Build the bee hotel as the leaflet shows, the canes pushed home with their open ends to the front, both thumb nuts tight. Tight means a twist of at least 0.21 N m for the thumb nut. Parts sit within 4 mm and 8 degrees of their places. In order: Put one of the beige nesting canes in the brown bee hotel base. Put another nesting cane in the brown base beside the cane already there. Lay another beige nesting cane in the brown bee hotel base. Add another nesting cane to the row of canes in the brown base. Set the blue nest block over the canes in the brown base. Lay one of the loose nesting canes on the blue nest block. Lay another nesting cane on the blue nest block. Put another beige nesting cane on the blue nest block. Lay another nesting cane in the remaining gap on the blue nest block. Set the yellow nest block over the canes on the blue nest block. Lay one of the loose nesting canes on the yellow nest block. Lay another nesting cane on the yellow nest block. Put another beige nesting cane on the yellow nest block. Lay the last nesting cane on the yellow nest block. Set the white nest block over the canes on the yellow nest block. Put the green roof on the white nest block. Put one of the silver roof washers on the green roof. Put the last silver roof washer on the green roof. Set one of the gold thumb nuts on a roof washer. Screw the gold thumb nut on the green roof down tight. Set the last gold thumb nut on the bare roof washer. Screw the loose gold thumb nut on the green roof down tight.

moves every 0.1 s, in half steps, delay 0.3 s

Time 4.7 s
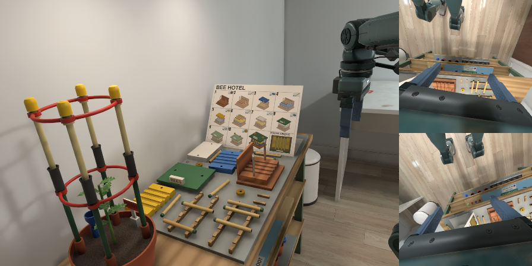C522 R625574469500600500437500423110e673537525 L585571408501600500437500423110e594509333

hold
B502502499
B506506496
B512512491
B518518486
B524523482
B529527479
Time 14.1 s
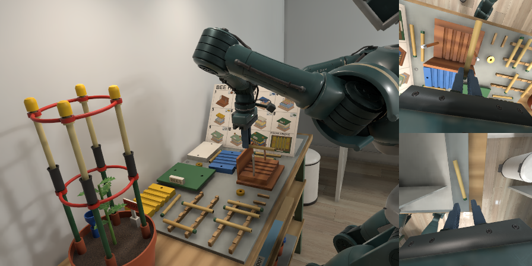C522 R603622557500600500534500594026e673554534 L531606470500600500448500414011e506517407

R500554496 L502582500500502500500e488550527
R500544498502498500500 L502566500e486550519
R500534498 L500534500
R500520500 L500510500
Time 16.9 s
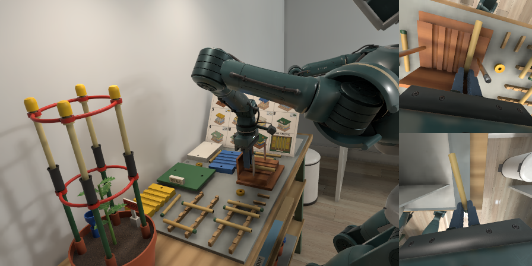C522 R602619556500600500534500594011e673553534 L531626469500600500448500415011e504528414

R500498500
Re502508500 Le501508492
Re504516500 Le501514488
Re504522500 Le501518486
Re502520500 Le501516486
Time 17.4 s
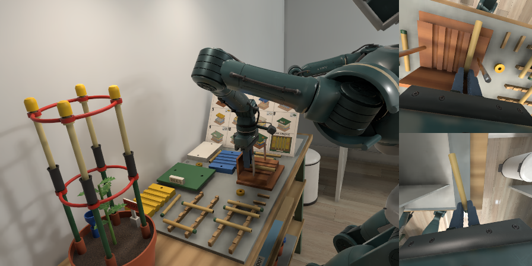C522 R602619556500600500534500594011e673552534 L531626469500600500448500415011e504528414

Re502522500 Le501518486
R498500500e502518500 L500500500e501516488
Re502514500 Le501514492
R500502500
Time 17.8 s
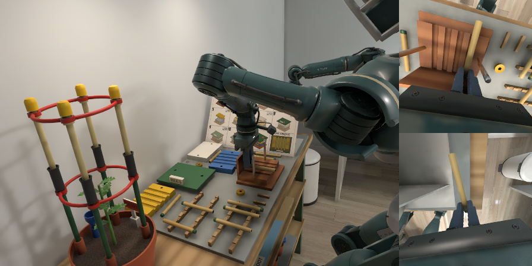C522 R602619556500600500534500594011e674556534 L531626469500600500448500415011e504531411

hold
hold
hold
R502470502 L498516502
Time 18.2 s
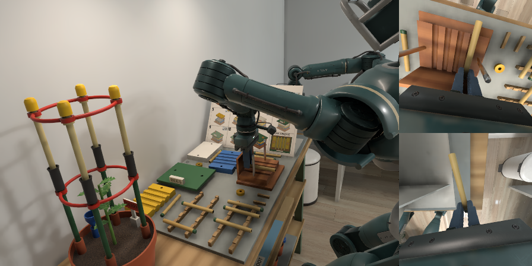C522 R602619556500600500534500594011e674559534 L531626469500600500448500415011e505534409

R502436502 L498528504
R502410504 L498528502
R504406506 L496518504
R504400506 L494510504
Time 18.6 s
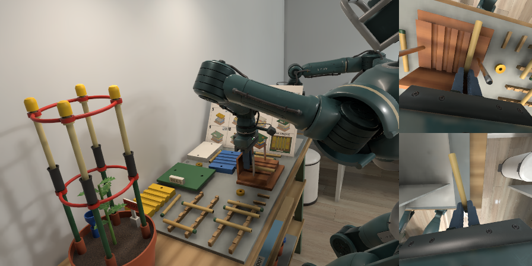C522 R602615556500600500534500594011e674558534 L531628470500600500448500415011e504534410

R504402504 L494504504
R504402504
R504404506 L498502502500498500510
R504414504 L498502502500498500507
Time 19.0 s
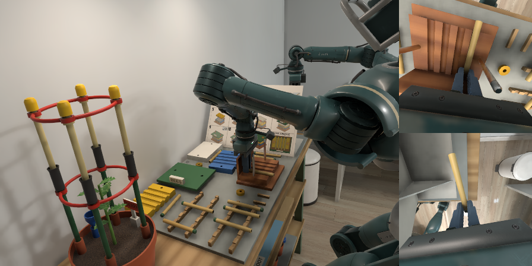C522 R603595557500600500534500594011e674551533 L530631470500600500448500415011e504536412

R502430504e487464491
R502460502
R500486500500500500500
hold
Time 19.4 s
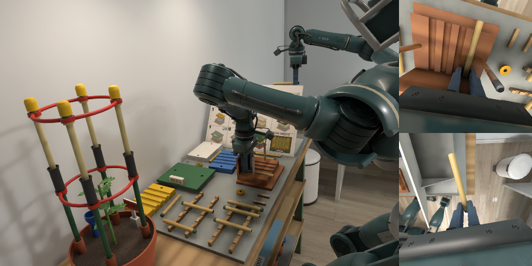C522 R604576558500600500534500594011e671544532 L530631471500600500448500414020e504537412

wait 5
R500500502
hold
R498502502
hold
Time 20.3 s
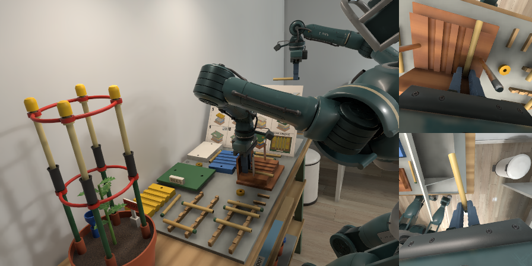C522 R604572558500600500534500594011e670541531 L530631471500600500448500414018e504537412

hold
R482482475500470502500e492478493 L496468494
R462466447500440502500e481460488 L491438481500500500508
R449466430502422500500e473466490 L482440450498500496500
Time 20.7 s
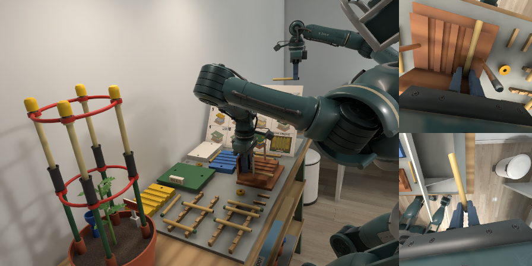C522 R604573559500600500534500594011e670541531 L530631471500600500448500414018e504537412

R445482428500414500500e468480494 L470464419495500490500
R443496427500410500500e467480491 L463486403493500487500
R444502425500410500500e465484491 L462494397491500489500e492508391
R443510427500414502500e460496495 L464496395491502491500e500512394
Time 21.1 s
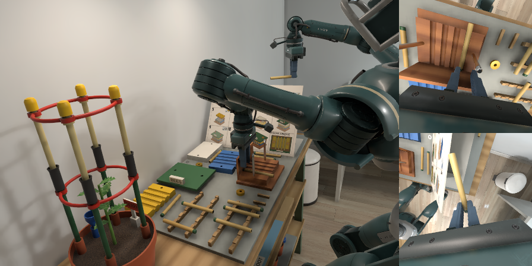C522 R598568550500600500499500600011e667535529 L528622466501600500448500414026e503533403

R443520429500416502500 L464496399493502491500e503530388
R438532425500420500500 L462498399493500489500
R436540423500428500500 L460498399493500489500
R434548423500430500500 L460498397493500491500
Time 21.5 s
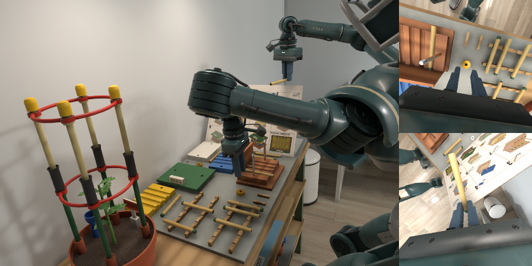C522 R586568534500600500438500579011e659532528 L520620444509599494448500415026e501535379

R434552425500430500500 L462498399493500491500
R434554425500432500500 L465498409493500491500
R433554427500432500500 L468500423492500493500e536608447
R433552427498432502500 L479500454
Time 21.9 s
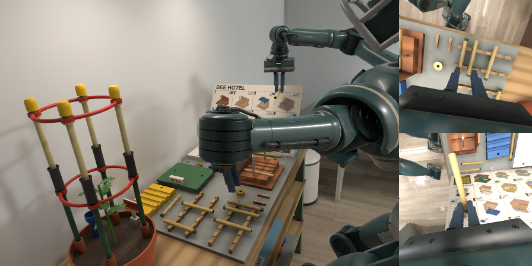C522 R573576518500600500406500534011e646535527 L512619423517598491448501415026e505550354

R434554425500432502500
R434554425500432502500
R433552427500430500500
R434552425500430500500
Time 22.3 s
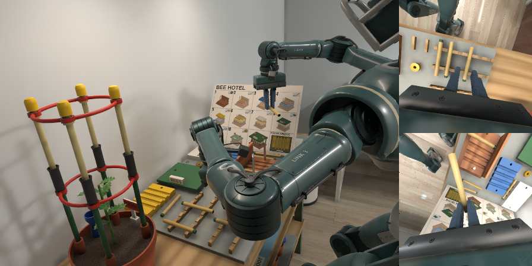C522 R559587502500600500401500485011e631541523 L507619407523597488448501415026e512572341

R437552427500434502500
R443548433500440502500
R450540444500448502500
R470522468500470500500
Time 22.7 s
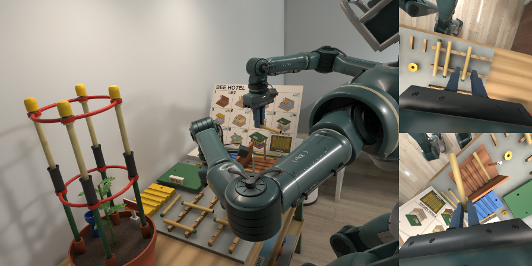C522 R545598486501600500421500438011e615548514 L506619407522597487448500415026e512572341

R489508489500488500500
hold
hold
R500530500 L500528496
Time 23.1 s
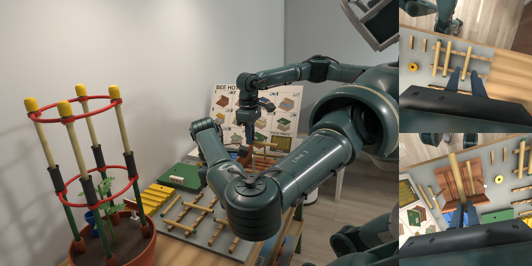C522 R535607474500600500448500415011e604553504 L506619407522597487448500415026e512572341

R500562498502500500500 L500554494
R500584498 L500562496
R498584498 L498554498
R498572500 L500544498
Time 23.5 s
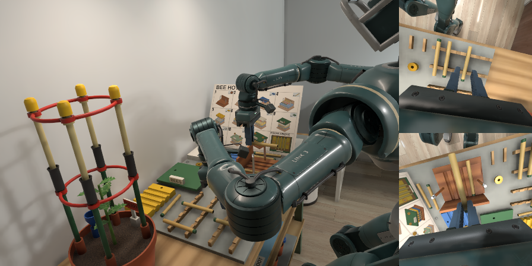C522 R535609474500600500449500414011e604554504 L506621406522597487448500415026e512572341

R498556502 L500536500
R498536502 L500524500
R496522504 L500514500500500500474
R494510504 L500506500
